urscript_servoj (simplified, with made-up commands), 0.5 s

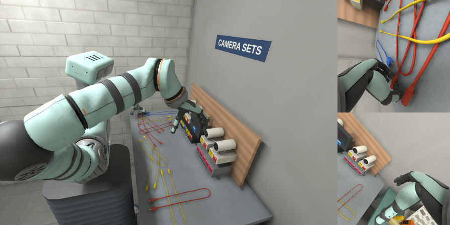R joints 24 140 12 109 153 -80 54, 361 -296 499, 0 0 -100, 100 0 0, 81, tips 13 -10 103, 18 89 104, 3 90 105. L joints -23 82 -7 84 48 -18 15, 320 689 -1, 4 48 -87, -100 7 0, 6, tips 14 -25 90, 15 -51 90, 6 -37 59. Torso joints 296. Base. Camera 181 -668 779, 25 84 -48, 96 -26 5
right: servoj([0.4184, 2.4474, 0.2174, 1.9003, 2.6732, -1.4021, 0.9396])
right: rq_move(0)
right: set_thumb([0.013, -0.010, 0.103])
right: set_index([0.018, 0.089, 0.104])
right: set_middle([0.003, 0.090, 0.105])
left: servoj([-0.4057, 1.4290, -0.1277, 1.4646, 0.8409, -0.3085, 0.2584])
left: rq_move(235)
left: set_thumb([0.014, -0.025, 0.090])
left: set_index([0.015, -0.051, 0.090])
left: set_middle([0.006, -0.037, 0.059])
set_torso([0.296])
set_base([0.000, 0.000, 0.0000])

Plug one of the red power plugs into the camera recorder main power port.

right: servoj([0.4171, 2.4486, 0.2187, 1.8993, 2.6742, -1.4021, 0.9394])
left: servoj([-0.3985, 1.4302, -0.1363, 1.4604, 0.8441, -0.3080, 0.2561])
left: rq_move(198)
left: set_thumb([0.014, -0.018, 0.090])
left: set_index([0.014, -0.061, 0.092])
left: set_middle([0.006, -0.037, 0.062])
set_base([0.000, 0.000, -0.0002])
